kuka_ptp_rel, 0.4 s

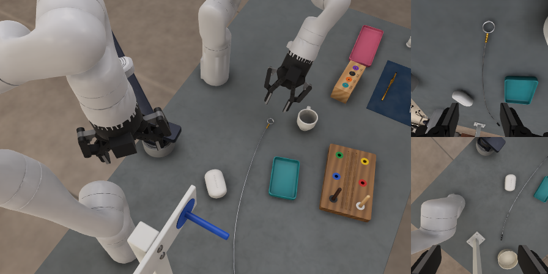R joints 31 -29 0 96 -4 111 96, 133 -264 471, 1 8 -100, 78 62 6, 85. L joints 8 21 18 131 -48 58 -46, 311 189 152, -15 -57 -81, 98 0 -18, 50. Camera 390 -533 1069, -21 49 -85, 92 39 -1

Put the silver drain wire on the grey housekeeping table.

END
